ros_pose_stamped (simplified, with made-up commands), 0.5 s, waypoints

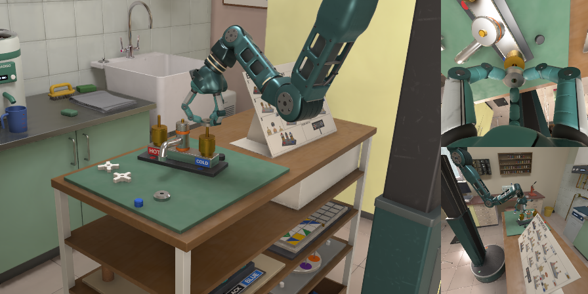R 505 -10 150, 0 1 -100, -69 -72 0, 35, tips 0 -26 136, 22 13 136, -23 13 136. Base. Camera -417 900 568, 65 -68 -35, -71 -70 4
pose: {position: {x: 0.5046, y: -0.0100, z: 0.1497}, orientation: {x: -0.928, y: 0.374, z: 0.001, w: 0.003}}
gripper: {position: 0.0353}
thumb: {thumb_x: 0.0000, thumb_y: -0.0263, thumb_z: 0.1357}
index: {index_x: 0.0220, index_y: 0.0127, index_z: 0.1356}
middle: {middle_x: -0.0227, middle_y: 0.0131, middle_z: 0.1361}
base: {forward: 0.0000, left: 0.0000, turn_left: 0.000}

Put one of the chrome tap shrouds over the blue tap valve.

pose: {position: {x: 0.5037, y: -0.0104, z: 0.1163}, orientation: {x: -0.927, y: 0.374, z: 0.001, w: -0.001}}
gripper: {position: 0.0205}
thumb: {thumb_x: 0.0000, thumb_y: -0.0181, thumb_z: 0.1310}
index: {index_x: 0.0104, index_y: 0.0059, index_z: 0.1282}
middle: {middle_x: -0.0100, middle_y: 0.0063, middle_z: 0.1281}
